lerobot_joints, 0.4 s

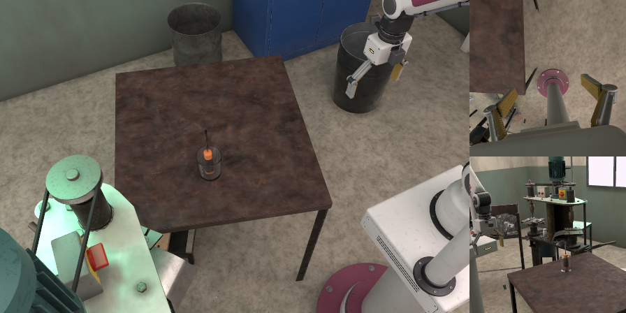R joints 2 16 117 0 47 -1, 438 -18 268, 1 -1 -100, -1 -100 1, 143. Camera -163 711 1107, 53 -26 -81, -44 -90 -1
{"j1.pos": 2.2, "j2.pos": 15.5, "j3.pos": 117.2, "j4.pos": -0.4, "j5.pos": 46.7, "j6.pos": -1.2, "grip.pos": 99}

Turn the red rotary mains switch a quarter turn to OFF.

{"j1.pos": -12.7, "j2.pos": 5.5, "j3.pos": 127.4, "j4.pos": -5.8, "j5.pos": 34.8, "j6.pos": 25.3, "grip.pos": 44}
